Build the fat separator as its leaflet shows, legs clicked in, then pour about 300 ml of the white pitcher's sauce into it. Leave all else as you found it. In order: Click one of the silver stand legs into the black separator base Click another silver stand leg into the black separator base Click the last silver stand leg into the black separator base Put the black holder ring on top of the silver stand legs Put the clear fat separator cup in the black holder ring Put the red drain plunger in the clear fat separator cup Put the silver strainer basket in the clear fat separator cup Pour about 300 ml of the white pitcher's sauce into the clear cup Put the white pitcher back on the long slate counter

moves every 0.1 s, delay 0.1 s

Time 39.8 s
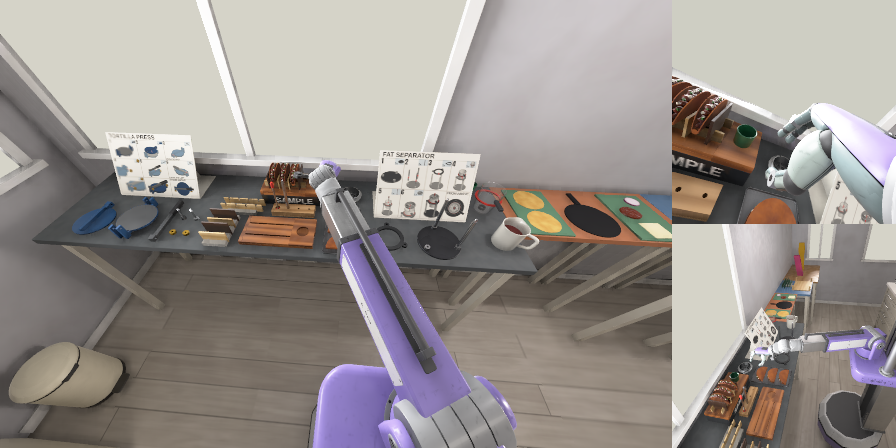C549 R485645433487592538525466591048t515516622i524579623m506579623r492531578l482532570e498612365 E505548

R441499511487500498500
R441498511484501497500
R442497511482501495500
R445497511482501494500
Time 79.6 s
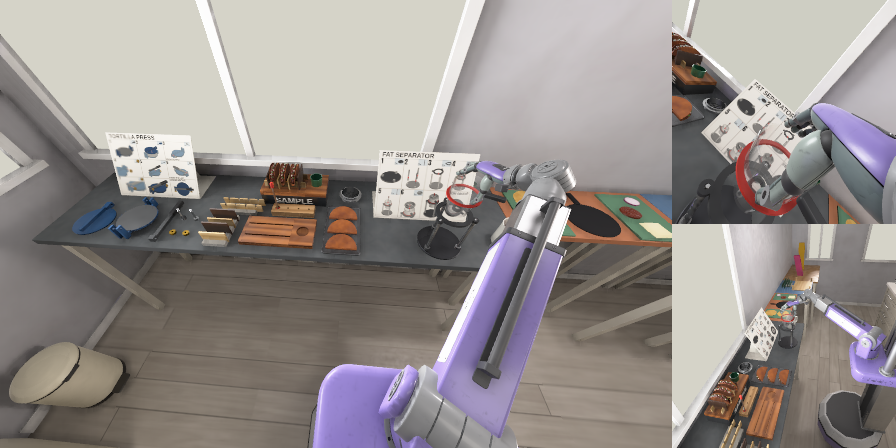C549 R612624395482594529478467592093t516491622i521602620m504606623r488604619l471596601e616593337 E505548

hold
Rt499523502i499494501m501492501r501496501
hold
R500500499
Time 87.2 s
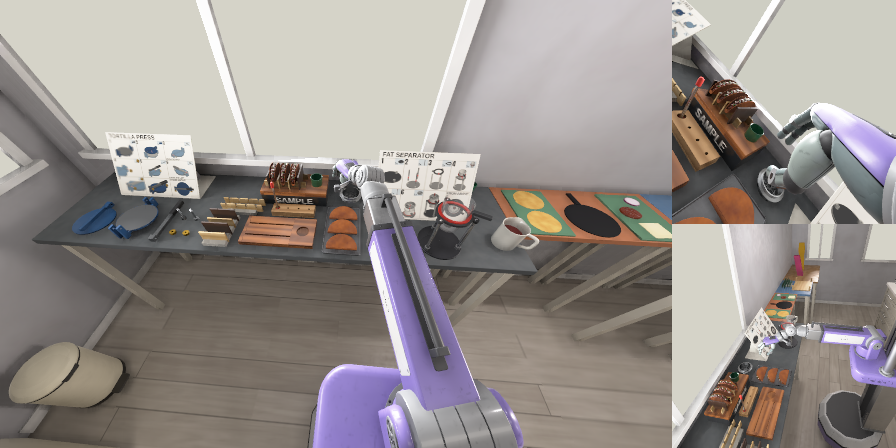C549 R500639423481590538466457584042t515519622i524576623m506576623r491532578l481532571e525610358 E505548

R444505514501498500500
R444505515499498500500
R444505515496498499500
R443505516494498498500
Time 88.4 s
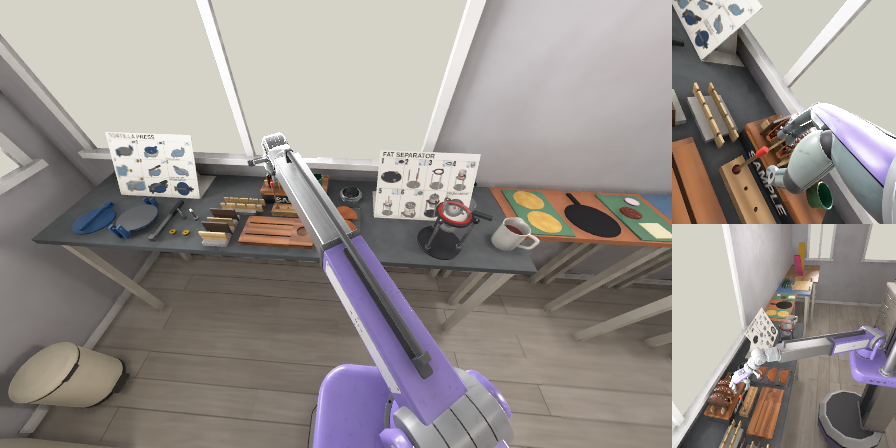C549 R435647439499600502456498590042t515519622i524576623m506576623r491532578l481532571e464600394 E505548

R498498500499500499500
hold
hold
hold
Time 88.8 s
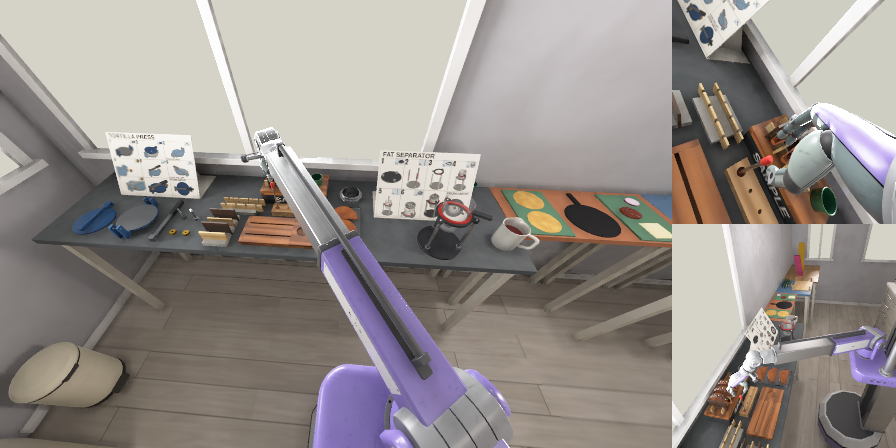C549 R434647439501600500456501590042t515519622i524576623m506576623r491532578l481532571e462600395 E505548

hold
R502498499
hold
R502498499
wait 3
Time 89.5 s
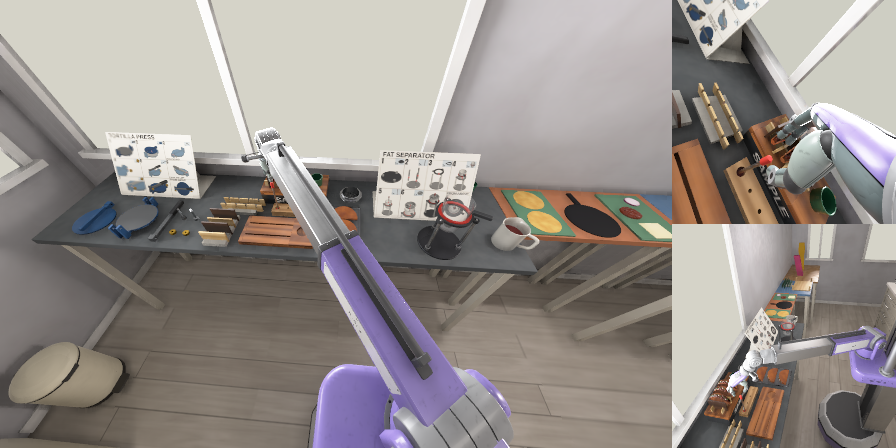C549 R434647439501600500456501590042t515519622i524576623m506576623r491532578l481532571e463600395 E505548

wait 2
R501507498t500504500i500497500m500497500
R502516498t500506500i500495500m500495500
R502521498500500501500i500495500
R501520498t500505500i500495500m500495500
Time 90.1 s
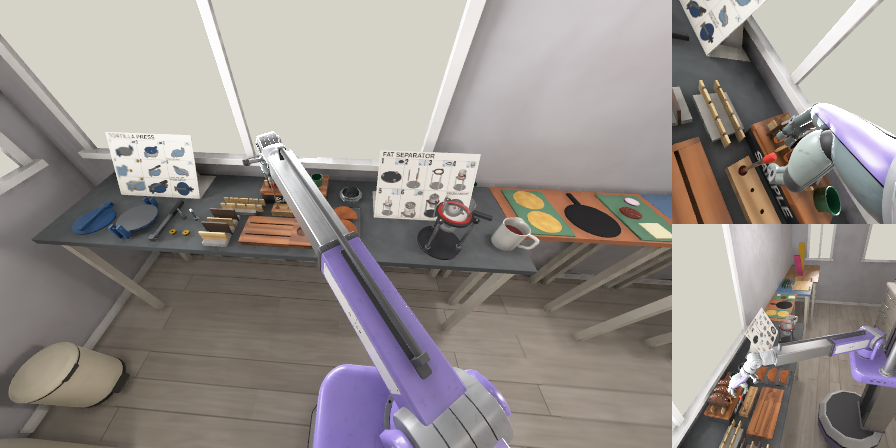C549 R434652439500600500456500590033t515523622i524572623m506572623r491532578l481532571e463605394 E505548

R501518498t500504500i500495500m500495500
R501514499t500504500i500495500m500495500
R501508499t500505500i500495500m500495500
Rt500505500i500495500m500495500
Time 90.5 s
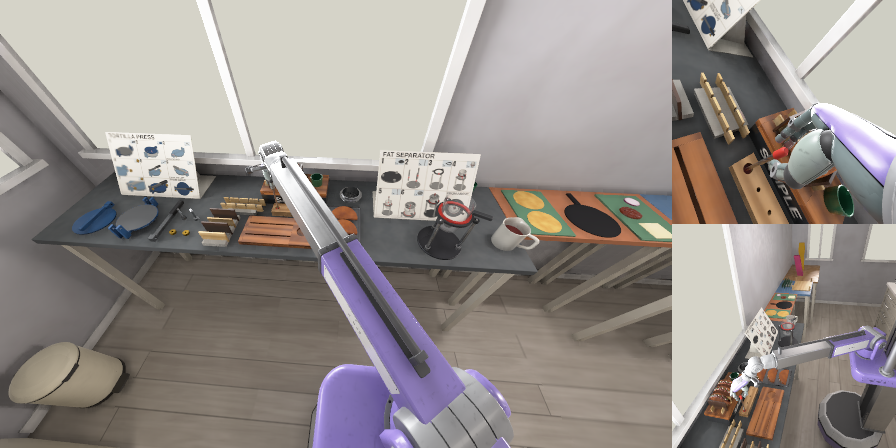C549 R434659439500600499456500590023t515528622i524566623m506566623r491532578l481532571e463610394 E505548

Rt500505500i500495500m500495500
Rt500505500i500495499m500495500
Rt500505500i500495499m500495500
Rt500505500m500495500
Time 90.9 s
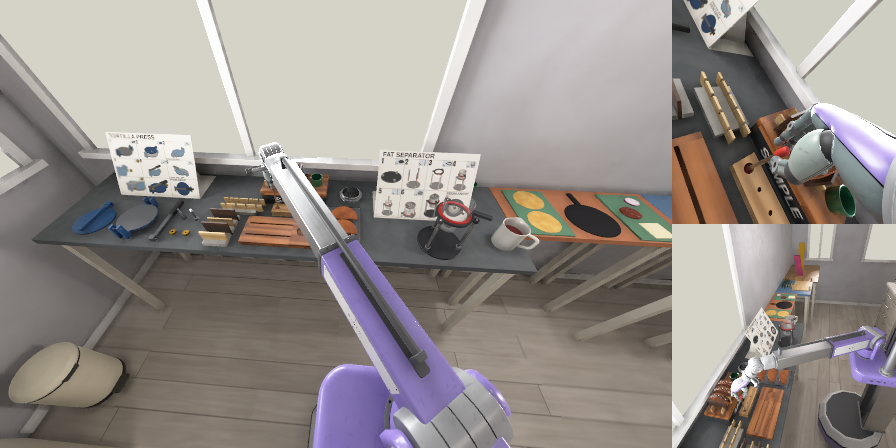C549 R434659439500600499456500590010t515534622i524560622m506560623r491532578l481532571e463610394 E505548

Rt500504500i500499500m500495500
Rt499500500m500500499
Ri500499499m500501499
Ri500496499
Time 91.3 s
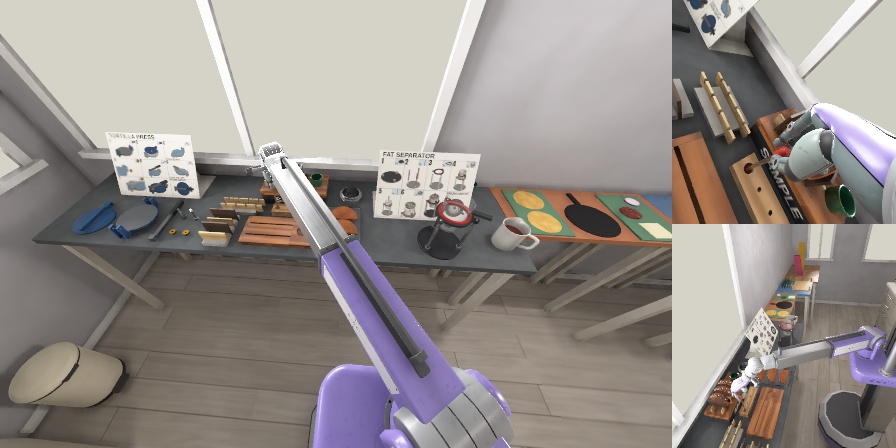C549 R434659439500600499456500590009t515535623i524558622m506559623r491532578l481532571e463610394 E505548

Rt500500499i500499500
Ri500502501
Ri500502500
Ri500497499
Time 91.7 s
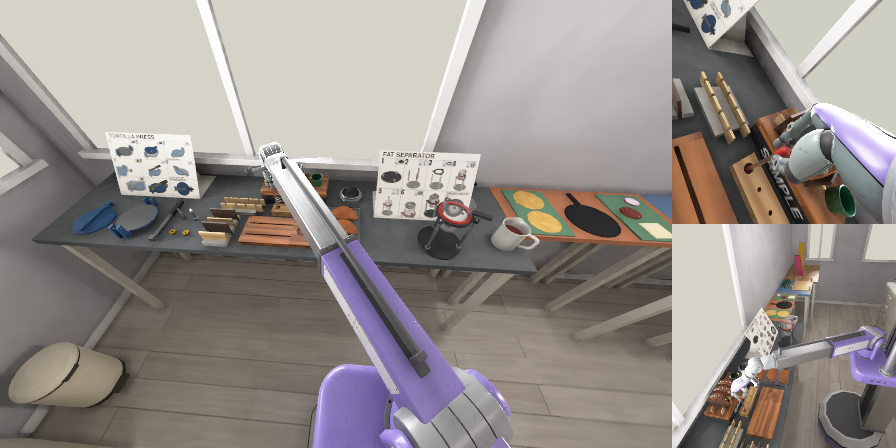C549 R434659439500600499456500590009t515534622i524558622m506560623r491532578l481532571e463610394 E505548

Ri500497499
Ri500502501
hold
hold
Ri500498499
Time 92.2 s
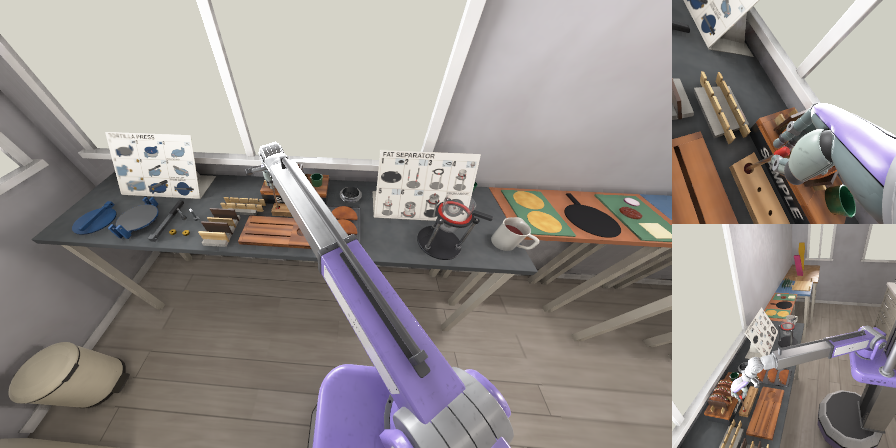C549 R434659439500600499456500590010t515534622i524559622m506560623r491532578l481532571e463610394 E505548

Ri500495499
Ri500497499
Ri500502501
Ri500501500
Ri500497499
hold
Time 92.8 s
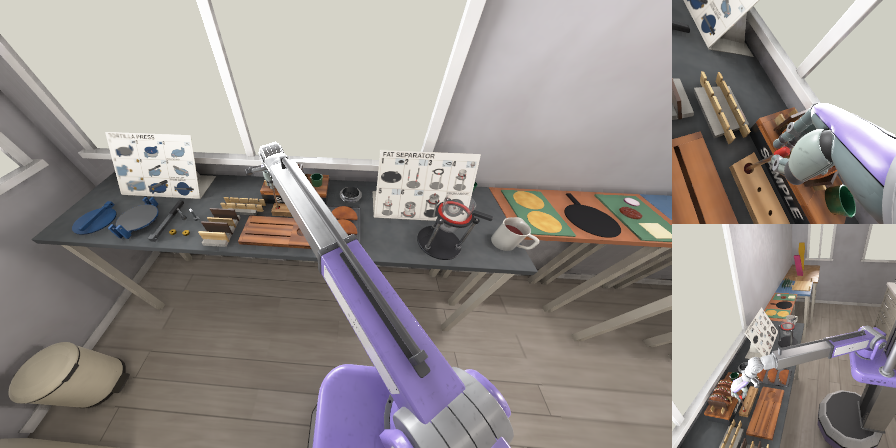C549 R434659439500600499456500590009t515534622i524557622m506560623r491532578l481532571e463610394 E505548

Ri500503501
Ri500504501
Ri499500500
Ri500496499
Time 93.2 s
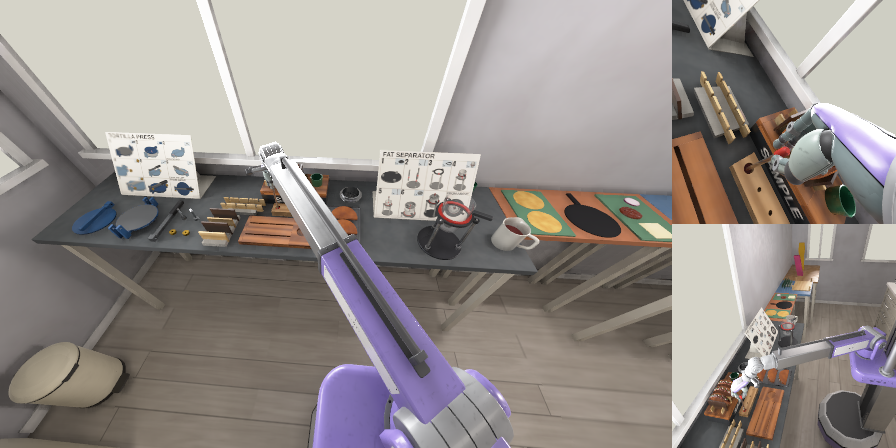C549 R434659439500600499456500590009t515534622i524558622m506560623r491532578l481532571e463610394 E505548

Ri500501500
Ri500502500
Ri500499500
R501494499i500503501
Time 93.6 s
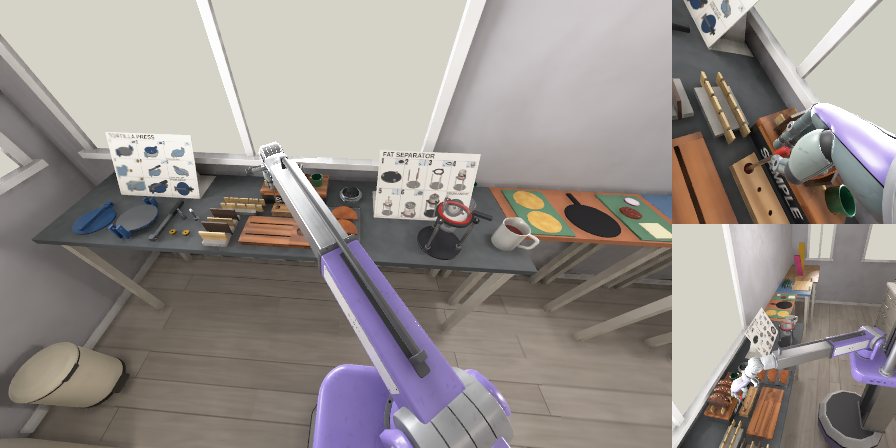C549 R434659439500600499456500590009t515534622i524557621m506560623r491532578l481532571e463610394 E505548

R501485499
R503477498i500501500
R507474497i500496499
R516472495500501500500i500496499
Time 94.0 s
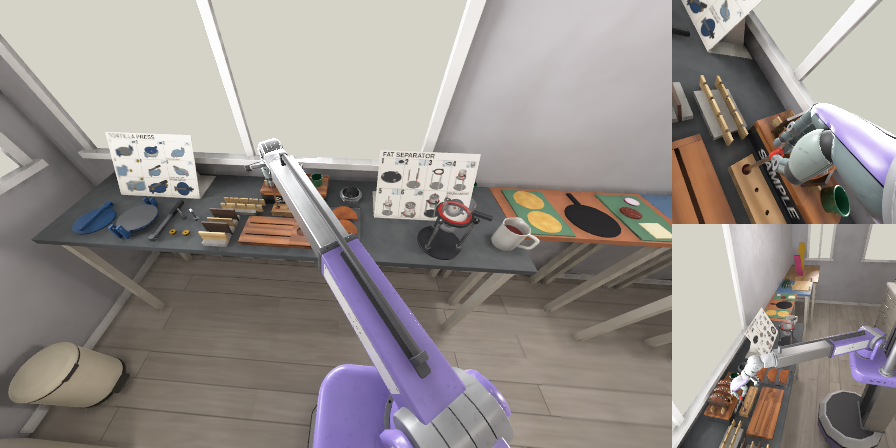C549 R435653439500600500456500590009t515534622i524558622m506560623r491532578l481532571e464604394 E505548

R529470492500503500500i500501500
R541469488500504500500i500501500
R549471486500504500500i500497499
R552474486500504500500i500502501
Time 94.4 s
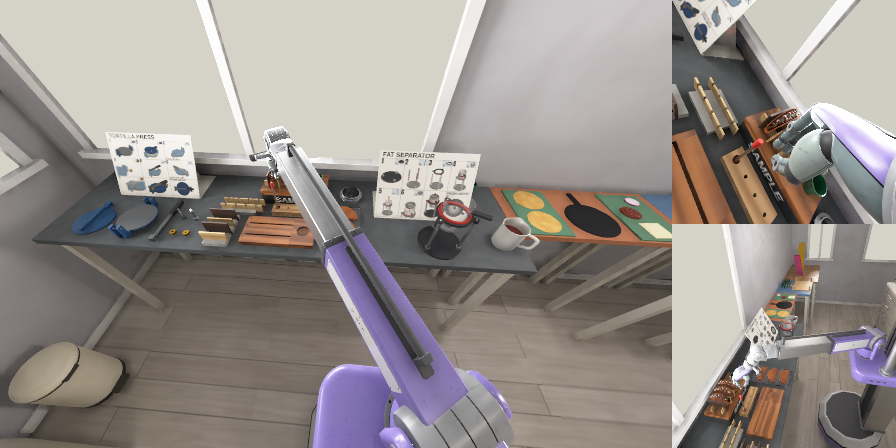C549 R447641436500600500459500591008t515534622i524557621m506560623r491532578l481532571e476594389 E505548

R554477486500505500500
R555478485500506499500
R555479485500506499500i500498499
R554480485499506500500i500495499
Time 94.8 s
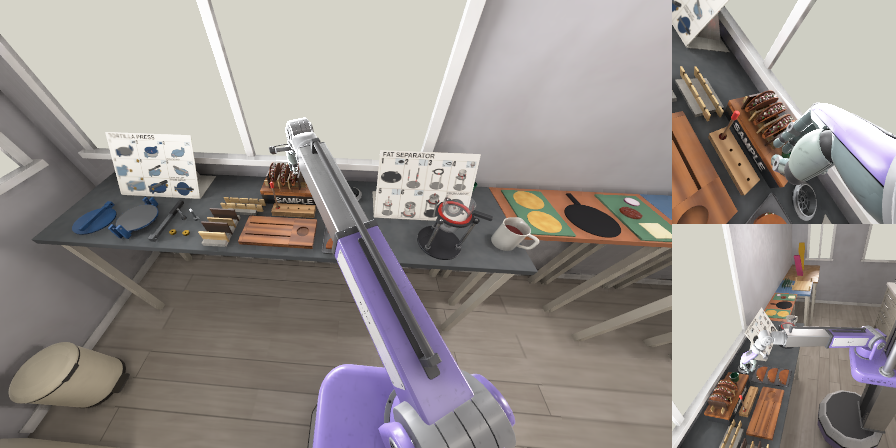C549 R469632431500600500466500594009t515535622i524559622m506559623r491532578l481532571e494587382 E505548

R555481485499506500500i500496499
R556481485500506499500i500503501
R556481485500507499500i500501500
R555481485499507500500i500498499
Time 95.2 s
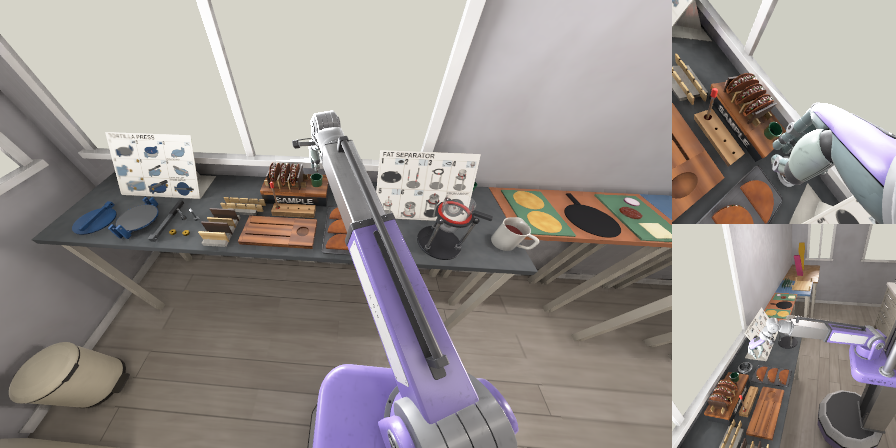C549 R490625425500600500474500597008t515535622i524556622m506559623r491532578l481532571e511582375 E505548

R555481485499507500500t500503500i500498500l501500500
R555482485500507499500t501507498i499497499m500497499r500499496l502500497
R556482486500507499500t500503500i500507502m500498500r500500499l501500500
R556482486500507499500t500504501i500503501m500496501
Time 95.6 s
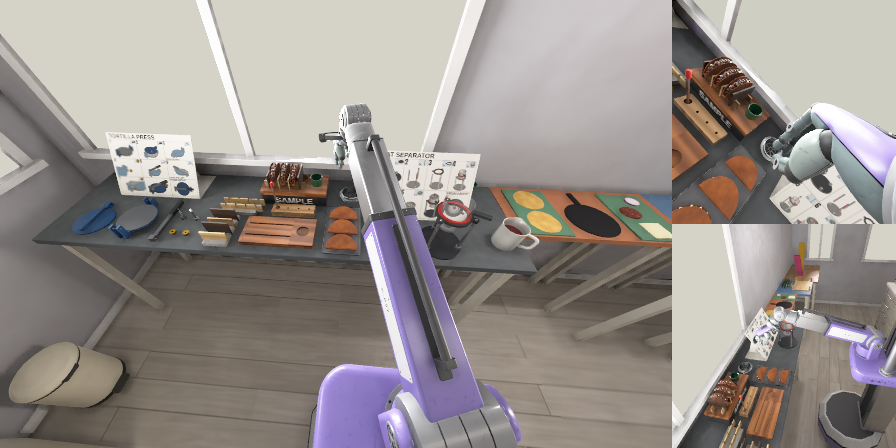C549 R513618420499600500484500599002t516538621i523554621m506558622r491531577l482532569e528576369 E505548

R556482486500508500500t499502501i501500500m500497501r500500501
R555482485500508500500t499504500i500497499m500496500
R556482485499507499500t500504500i500496499m500495500
R556482485499507499500t500503500i500497499
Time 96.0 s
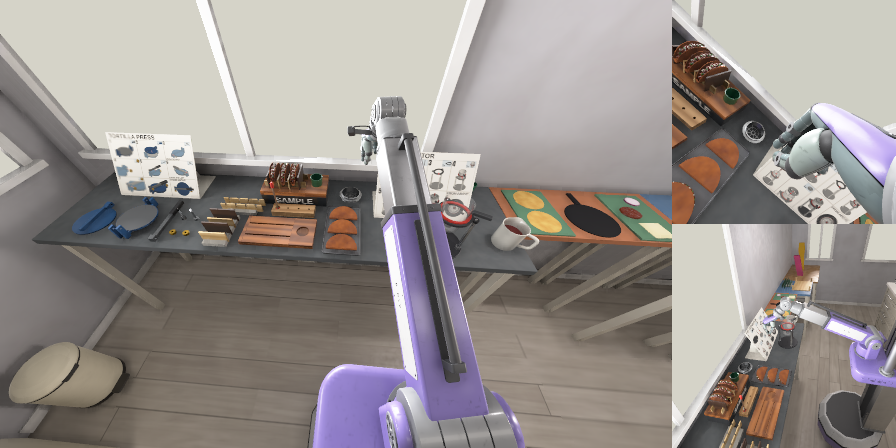C549 R535611415499600500494500600000t515542622i524555621m506554623r491531578l481532570e544570363 E505548

R555483486500507500500i500503501
R556482485500507500500i500501500
R556482485500507499500i500498499m500499499
R556483485499507499500t500505498i499497499m500497498r500500499l501500499
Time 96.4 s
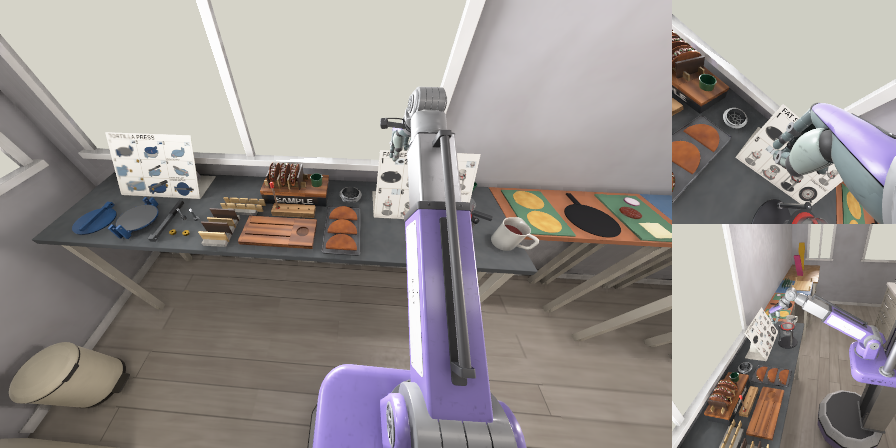C549 R557604409499600500504500600000t515542622i524555621m506552624r491531578l481532570e561565358 E505548

R555483485500506499500t501508496i499496499m500495497r500499496l502500497
R556483485500506500500t500505498i499499500m500497499l502499496
R557483485500506500500t500504498r500499496l502499496
R556485486499506499500m499497499r500499496l501500497
